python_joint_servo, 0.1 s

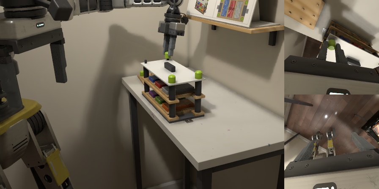R joints 114 56 -93 122 -69 97 -114, 348 -205 295, 0 0 -100, 0 -100 0, 110. L joints 77 86 -78 77 -82 97 -134, 345 551 171, -11 -17 -98, 82 -57 0, 23. Torso joints 452. Base. Camera 701 -591 465, -36 86 -37, 93 37 -5
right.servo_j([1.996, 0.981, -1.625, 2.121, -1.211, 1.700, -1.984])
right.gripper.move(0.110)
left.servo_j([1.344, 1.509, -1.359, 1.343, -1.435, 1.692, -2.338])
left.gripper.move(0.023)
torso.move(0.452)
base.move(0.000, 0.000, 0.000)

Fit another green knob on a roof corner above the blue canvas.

left.servo_j([1.334, 1.509, -1.365, 1.342, -1.432, 1.676, -2.341])
left.gripper.move(0.013)
